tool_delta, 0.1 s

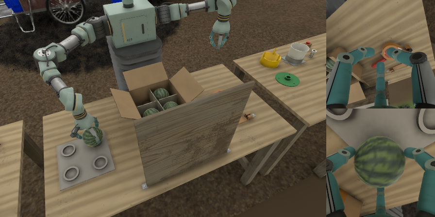R -392 844 608, 5 100 0, -72 3 70, 100, tips 0 -60 146, 49 28 146, -50 29 147. L 306 613 1065, 0 100 0, 92 0 38, 28, tips 0 22 146, 19 -11 147, -19 -11 147. Base. Camera 921, -2 73 68, 100 2 0

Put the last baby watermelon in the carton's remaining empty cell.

R500500500500500500496t500500501i499499500m501499500 Lt500501500i500499499m500500500 B500500500
